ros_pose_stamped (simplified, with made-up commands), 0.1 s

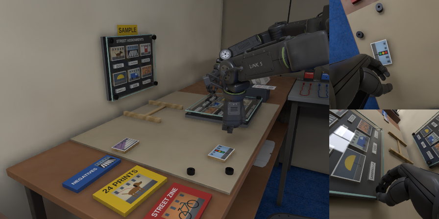R 536 -348 58, -2 -2 -100, 62 78 -3, 14, tips 12 28 104, 20 55 105, 5 54 105, -8 34 52, -17 33 47. L 429 206 100, 13 -79 -61, 15 -59 79, 14, tips 13 -26 104, 20 -52 105, 6 -53 106, -8 -34 55, -18 -33 50. Base. Camera 391 951 394, 30 -90 -32, -95 -31 -2
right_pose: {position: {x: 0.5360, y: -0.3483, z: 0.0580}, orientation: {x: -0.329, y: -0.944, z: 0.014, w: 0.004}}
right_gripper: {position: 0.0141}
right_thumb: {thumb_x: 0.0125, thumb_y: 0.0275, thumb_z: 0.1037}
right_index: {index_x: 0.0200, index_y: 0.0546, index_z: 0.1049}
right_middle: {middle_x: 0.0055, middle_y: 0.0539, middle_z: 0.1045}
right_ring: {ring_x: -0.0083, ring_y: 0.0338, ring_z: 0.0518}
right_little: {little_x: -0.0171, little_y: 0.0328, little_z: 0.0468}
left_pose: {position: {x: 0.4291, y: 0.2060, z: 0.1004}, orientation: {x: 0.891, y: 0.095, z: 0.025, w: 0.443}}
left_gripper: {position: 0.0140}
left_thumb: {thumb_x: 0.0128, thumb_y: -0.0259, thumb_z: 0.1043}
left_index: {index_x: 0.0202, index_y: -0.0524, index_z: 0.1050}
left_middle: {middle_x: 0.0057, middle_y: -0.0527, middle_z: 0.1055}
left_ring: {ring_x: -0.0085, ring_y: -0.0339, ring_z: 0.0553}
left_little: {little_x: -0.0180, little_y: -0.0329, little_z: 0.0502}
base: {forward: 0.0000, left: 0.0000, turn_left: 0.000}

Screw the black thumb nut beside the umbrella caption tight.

right_pose: {position: {x: 0.5354, y: -0.3458, z: 0.0593}, orientation: {x: -0.522, y: -0.853, z: 0.003, w: 0.000}}
right_gripper: {position: 0.0000}
right_thumb: {thumb_x: 0.0149, thumb_y: 0.0418, thumb_z: 0.0987}
right_index: {index_x: 0.0190, index_y: 0.0466, index_z: 0.1029}
right_middle: {middle_x: 0.0053, middle_y: 0.0459, middle_z: 0.1016}
right_ring: {ring_x: -0.0082, ring_y: 0.0338, ring_z: 0.0498}
right_little: {little_x: -0.0173, little_y: 0.0328, little_z: 0.0454}
left_pose: {position: {x: 0.4294, y: 0.2064, z: 0.1001}, orientation: {x: 0.891, y: 0.096, z: 0.025, w: 0.443}}
left_thumb: {thumb_x: 0.0131, thumb_y: -0.0256, thumb_z: 0.1043}
left_index: {index_x: 0.0202, index_y: -0.0525, index_z: 0.1051}
left_middle: {middle_x: 0.0055, middle_y: -0.0532, middle_z: 0.1055}
left_ring: {ring_x: -0.0085, ring_y: -0.0341, ring_z: 0.0549}
left_little: {little_x: -0.0178, little_y: -0.0330, little_z: 0.0503}
